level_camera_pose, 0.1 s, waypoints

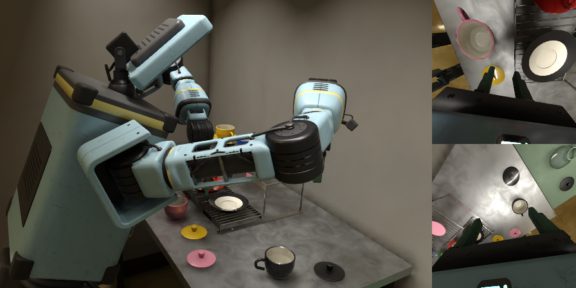R 270 379 929, 0 100 -1, -1 -1 -100, 100. L -39 552 1127, 0 100 -1, 99 0 17, 40. Base. Camera 666, 1 32 95, 100 -3 0
R568595482500600499499499400100 L490638532500600499599500517040 B500500500

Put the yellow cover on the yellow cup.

R568595482501600499500499400100 L489642517501600500598499522040
